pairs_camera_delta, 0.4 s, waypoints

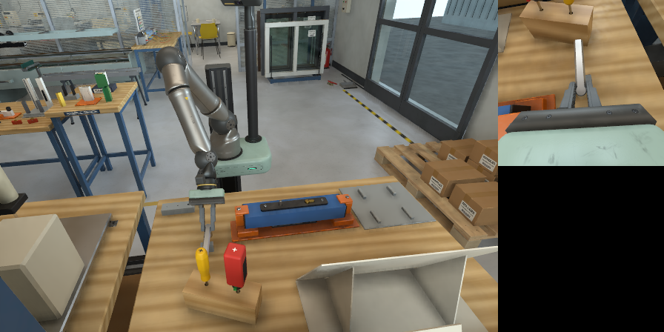R -131 196 896, 6 98 -20, -100 5 -2, 20. Base. Camera 716, -4 -84 -54

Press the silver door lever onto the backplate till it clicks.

position x=+53 y=-71 z=-26 rotation rx=-0.2 ry=-0.9 rz=-0.4 grip=-20
